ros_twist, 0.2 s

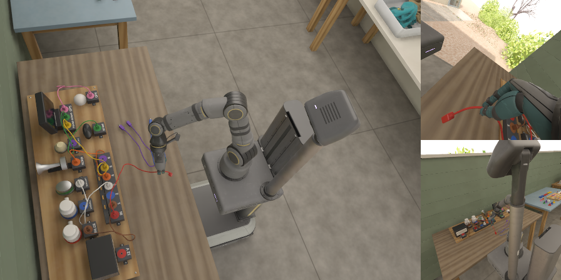R 389 -37 177, -8 2 -100, 30 95 0, 0, tips 15 32 106, 17 44 106, 6 38 53. Base. Camera 609 500 1556, -30 -40 -87, -93 32 17

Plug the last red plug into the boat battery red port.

twist: {linear: {x: 0.000, y: 0.000, z: 0.000}, angular: {x: 0.00, y: 0.00, z: 0.00}}
gripper: {position: 0.000}
thumb: {thumb_x: 0.000, thumb_y: 0.000, thumb_z: 0.000}
index: {index_x: 0.000, index_y: 0.000, index_z: 0.000}
middle: {middle_x: 0.000, middle_y: 0.000, middle_z: 0.000}
cmd_vel: {linear: {x: 0.000, y: 0.000}, angular: {z: 0.00}}
